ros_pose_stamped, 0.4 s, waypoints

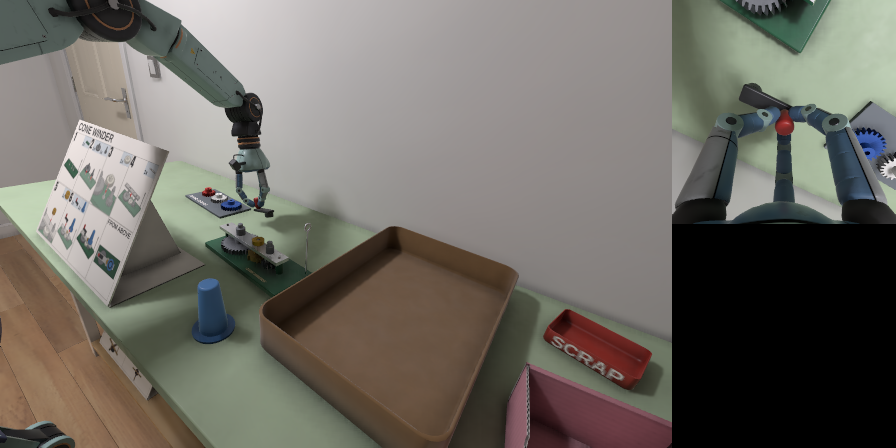R 621 -80 71, -6 -20 -98, 24 95 -21, 13, tips 0 -13 145, 12 7 146, -14 8 146. Base. Camera -2 -637 403, 81 39 -43, 47 -88 8
pose: {position: {x: 0.6212, y: -0.0800, z: 0.0712}, orientation: {x: -0.126, y: -0.987, z: 0.102, w: 0.019}}
gripper: {position: 0.0131}
thumb: {thumb_x: 0.0000, thumb_y: -0.0135, thumb_z: 0.1455}
index: {index_x: 0.0124, index_y: 0.0075, index_z: 0.1460}
middle: {middle_x: -0.0135, middle_y: 0.0080, middle_z: 0.1458}
base: {forward: 0.0000, left: 0.0000, turn_left: 0.000}

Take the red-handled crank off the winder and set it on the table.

pose: {position: {x: 0.6410, y: -0.0762, z: 0.0518}, orientation: {x: -0.124, y: -0.985, z: 0.119, w: 0.016}}
gripper: {position: 0.0356}
thumb: {thumb_x: 0.0000, thumb_y: 0.0182, thumb_z: 0.1227}
index: {index_x: -0.0272, index_y: -0.0146, index_z: 0.1072}
middle: {middle_x: 0.0245, middle_y: -0.0149, middle_z: 0.1080}
base: {forward: 0.0002, left: -0.0002, turn_left: 0.000}
